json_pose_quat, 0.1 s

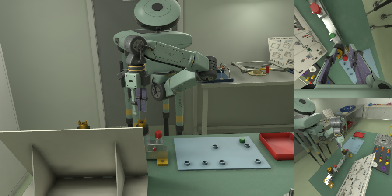R 610 -237 1058, 1 -1 -100, -70 71 -1, 33. Base. Camera 1548 -450 1425, -92 24 -32, 27 96 -5
{"arm": {"position": [0.610, -0.237, 1.058], "rotation": [0.001, -0.378, 0.926, -0.005], "gripper": 0.033}, "base": [0.000, 0.000, 0.000]}

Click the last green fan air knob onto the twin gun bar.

{"arm": {"position": [0.618, -0.177, 1.054], "rotation": [0.000, -0.378, 0.926, -0.001]}}
